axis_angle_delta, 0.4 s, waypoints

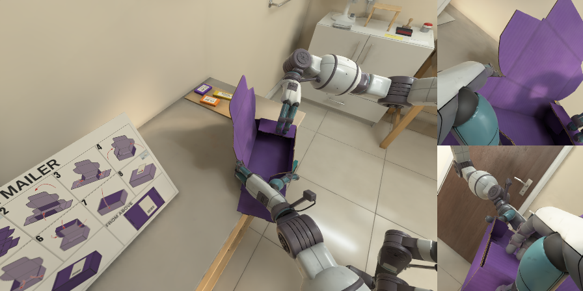R 712 -49 882, -10 39 -92, -22 89 40, 56, tips 21 19 153, 30 96 155, 6 96 154. L 684 141 845, 23 -92 -30, -96 -26 5, 119, tips 21 37 136, 29 -152 137, 6 -142 148. Base. Camera 581 588 1416, 38 -56 -74, -82 -58 2

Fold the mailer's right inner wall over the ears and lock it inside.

right position: 0.0 0.2 0.0; rotation: 0.94 0.32 0.14 0.2; gripper: 4.1; thumb: 0.1 0.8 -0.1; index: 0.0 0.0 0.0; middle: 0.0 0.0 0.1
left position: -0.2 0.0 -0.3; rotation: 0.83 -0.08 -0.55 0.9; thumb: 0.0 0.3 -0.3; index: 0.1 -0.4 -0.4; middle: 0.0 -0.3 -0.3
base: 0.0 0.0 0.0
